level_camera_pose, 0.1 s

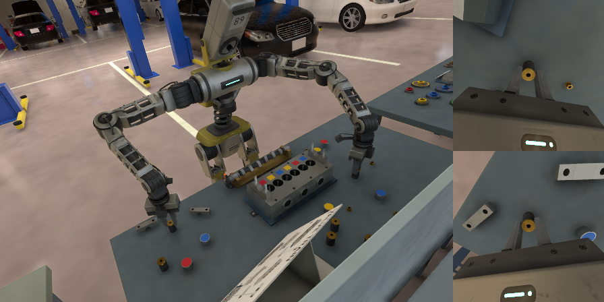R -310 713 594, 0 100 0, 100 0 6, 26. L 444 713 783, 0 100 -1, 67 1 74, 26. Base. Camera 758, -8 57 82, 99 14 0
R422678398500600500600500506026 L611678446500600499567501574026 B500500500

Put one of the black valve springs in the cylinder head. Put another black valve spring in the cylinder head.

R422678398500600500600500506000 L611677446500600499567501574000
